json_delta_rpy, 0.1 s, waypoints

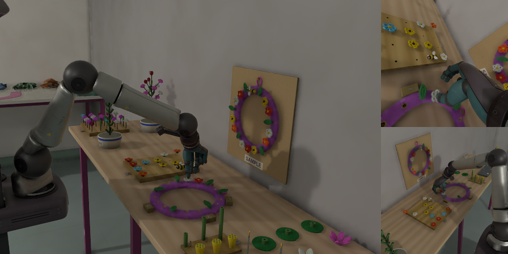R 564 -173 50, -1 -2 -100, 77 63 -1, 38, tips 15 19 124, 24 73 126, 6 72 126, -10 40 66, -21 39 60. Base. Camera -92 -1206 557, 51 82 -26, 85 -52 3

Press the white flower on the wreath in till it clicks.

{"arm": {"position": {"x": -1.6, "y": 0.1, "z": -6.4}, "rotation": {"roll": 1.0, "pitch": -0.3, "yaw": 0.2}, "grip": 0.36, "thumb": {"thumb_x": 0.1, "thumb_y": 4.2, "thumb_z": -0.1}, "index": {"index_x": -0.1, "index_y": 0.6, "index_z": 0.0}, "middle": {"middle_x": 0.0, "middle_y": 0.0, "middle_z": 0.2}, "ring": {"ring_x": 0.0, "ring_y": 0.2, "ring_z": -1.0}, "little": {"little_x": 0.2, "little_y": -0.1, "little_z": 0.0}}, "base": {"forward": -0.6, "left": 0.4, "turn_left": 0.0}}
